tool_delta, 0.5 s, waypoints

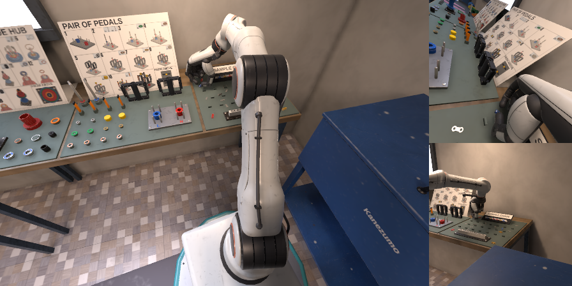R -77 505 764, -5 100 -3, -90 -4 44, 4, tips 24 48 154, 26 85 156, 9 62 105, -14 57 93, -31 55 84. Base. Camera 510, -1 78 62, 100 1 0

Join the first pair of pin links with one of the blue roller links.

R500499509500500500498t500502501i500498501m500500500r500500500l500500500 B500500500
